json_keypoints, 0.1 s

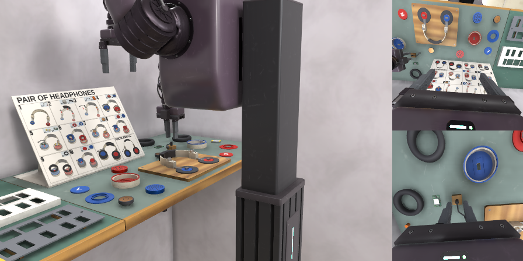R 482 -370 59, 2 -6 -100, -100 0 -2, 27. L 440 -58 341, 0 0 -100, 0 100 0, 110. Base. Camera -443 804 375, 55 -81 -20, -83 -56 -1
{"right": {"points": [480.1, -362.2, 178.4, 505.8, -370.0, 59.0, 458.6, -369.9, 58.2]}, "left": {"points": [440.4, -57.9, 461.2, 440.1, 7.4, 341.3, 440.2, -122.6, 341.0]}, "base": [0.0, 0.0, 0.000]}

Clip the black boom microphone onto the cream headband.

{"right": {"points": [481.0, -361.1, 173.3, 506.5, -368.6, 53.9, 459.4, -368.8, 53.2]}, "left": {"points": [440.5, -57.9, 461.1, 440.2, 7.5, 341.3, 440.2, -122.5, 340.9]}, "base": [0.0, -0.1, 0.000]}
